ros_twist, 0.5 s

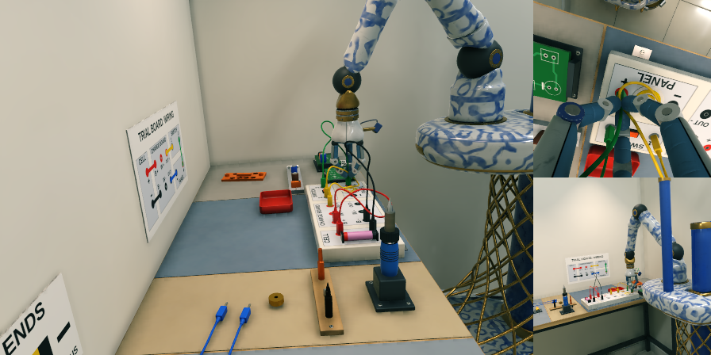R 437 82 874, 0 0 -100, 24 97 0, 3, tips 0 -10 145, 8 3 146, -8 5 146. Base. Camera 617 1180 1234, 4 -95 -31, -100 -2 -8

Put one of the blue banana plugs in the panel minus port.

twist: {linear: {x: 0.000, y: 0.000, z: 0.082}, angular: {x: 0.00, y: 0.00, z: 0.00}}
gripper: {position: 0.031}
thumb: {thumb_x: 0.000, thumb_y: -0.022, thumb_z: 0.004}
index: {index_x: 0.024, index_y: 0.014, index_z: 0.006}
middle: {middle_x: -0.024, middle_y: 0.013, middle_z: 0.006}
cmd_vel: {linear: {x: 0.000, y: 0.000}, angular: {z: 0.000}}
